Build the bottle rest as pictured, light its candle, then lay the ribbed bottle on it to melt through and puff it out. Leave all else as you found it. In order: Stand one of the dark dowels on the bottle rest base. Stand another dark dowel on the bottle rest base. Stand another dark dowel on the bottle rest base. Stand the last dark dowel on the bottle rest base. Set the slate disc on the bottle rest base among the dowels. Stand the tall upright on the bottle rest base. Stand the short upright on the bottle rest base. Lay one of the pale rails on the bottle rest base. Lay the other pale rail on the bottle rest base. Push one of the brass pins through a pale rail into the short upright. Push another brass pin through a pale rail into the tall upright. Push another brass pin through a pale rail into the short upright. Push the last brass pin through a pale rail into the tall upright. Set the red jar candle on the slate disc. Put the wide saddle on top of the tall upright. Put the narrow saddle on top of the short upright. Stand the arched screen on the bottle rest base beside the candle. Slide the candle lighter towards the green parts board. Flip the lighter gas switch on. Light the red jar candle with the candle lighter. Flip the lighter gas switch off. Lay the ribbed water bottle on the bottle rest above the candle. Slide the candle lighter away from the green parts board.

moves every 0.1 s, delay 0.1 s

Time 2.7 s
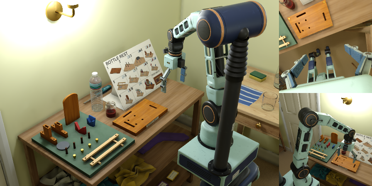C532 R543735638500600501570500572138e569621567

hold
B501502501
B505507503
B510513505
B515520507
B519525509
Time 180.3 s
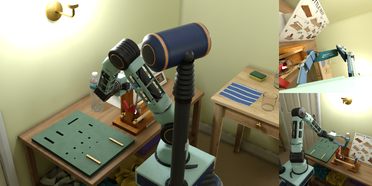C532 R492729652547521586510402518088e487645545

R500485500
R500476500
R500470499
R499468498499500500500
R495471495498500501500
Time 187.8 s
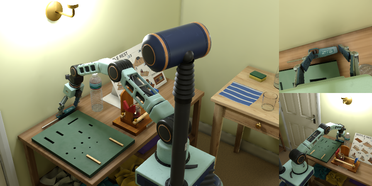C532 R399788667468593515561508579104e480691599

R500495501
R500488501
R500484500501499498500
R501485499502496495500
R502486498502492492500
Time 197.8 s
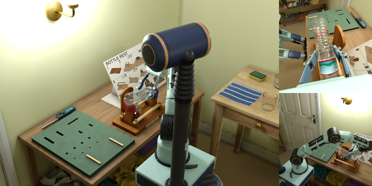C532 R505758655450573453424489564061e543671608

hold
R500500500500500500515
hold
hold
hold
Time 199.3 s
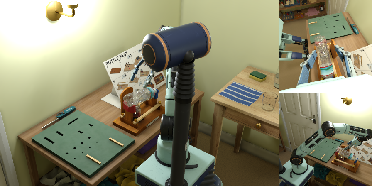C532 R495734653455580462424487564076e537655595

R451495490512502492460
R451499490512503492460
R450502490512503493460
R451505490512502493460
R451507490512502492468
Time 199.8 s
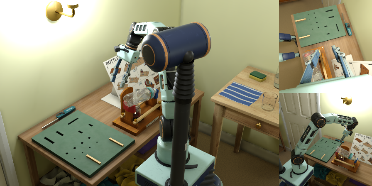C532 R467734647466593484425484564040e524645581

R450508490513503492500
R449509490513502492500
R451510490512502492500
R451512491512503493500
R452513490512503493500
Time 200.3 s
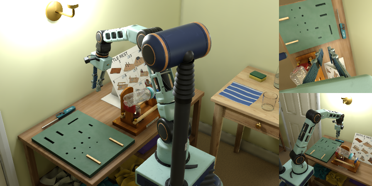C532 R439739642481598507425481564022e508645574

R452513490512502493500
R452515491511502494500
R452517490508502495500
R452518490505501497500
R452519490503500499500
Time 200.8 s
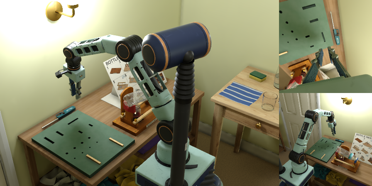C532 R412748636493597523425479563022e487655572

R454521490
R455523490
R456526491
R457528491
R459532492
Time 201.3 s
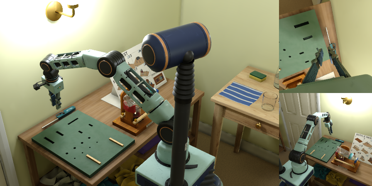C532 R387761631493597524425479563022e468675573

R464535493
R473536495
R481533496
R489523498
R493515499
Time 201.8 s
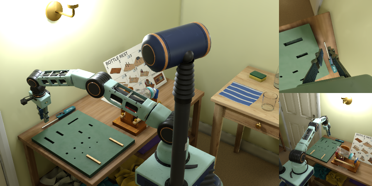C532 R374779628493597524425479563022e457697573

R497506500
R499502500
hold
hold
R498507502501500500495
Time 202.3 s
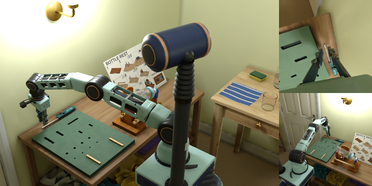C532 R373780628492597524425479563022e457698573

R497514504
R497518504
R498516505
R498514504
R499511503
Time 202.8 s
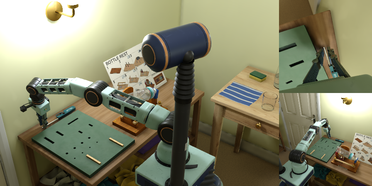C532 R372789630493597525425478562017e455708574

R500506501
hold
hold
hold
R499500500500501500483
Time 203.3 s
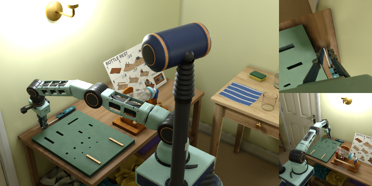C532 R372790630493597525425478562017e455709574

hold
hold
hold
hold
hold
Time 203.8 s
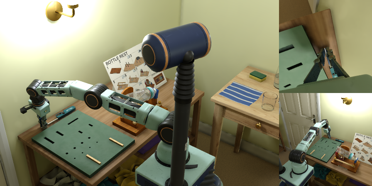C532 R372790630493597525426478563008e455710574

hold
hold
R505499506
R510499513
R518499521
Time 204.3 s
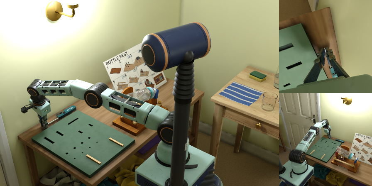C532 R374790633493597525426478563007e456707576

R523500527
R525499531
R526500532
R526500531
R526499531
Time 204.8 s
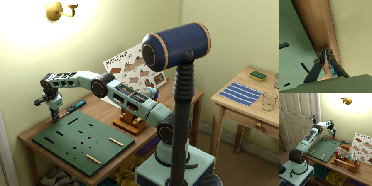C532 R387790649492597525426478563007e463700585

R526500530
R526500531500500500500
R526499532
R526499531
R526500531
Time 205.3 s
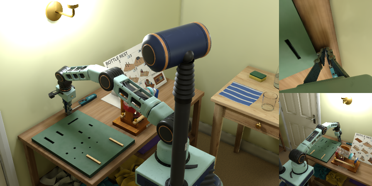C532 R402790666492597524426478563007e471699594

R526500532
R525500531
R525500529
R521500526
R517500522
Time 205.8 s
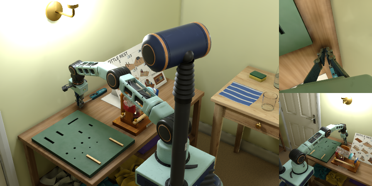C532 R416790683492597524426478563007e479703602

R513501516
R509500511
hold
hold
R499500500
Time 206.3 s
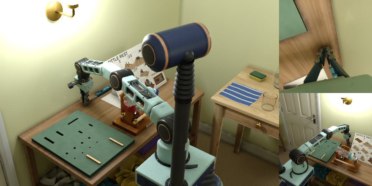C532 R420790688492597525426478563007e481706604

hold
hold
R500500500500500500512
hold
hold
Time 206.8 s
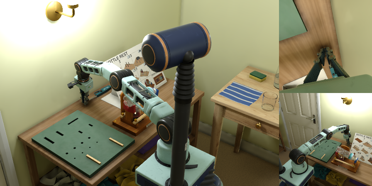C532 R420790688492597525426478563017e480707604

hold
R501499499
R501493498
R501485496500500500540
R502474488499500499540
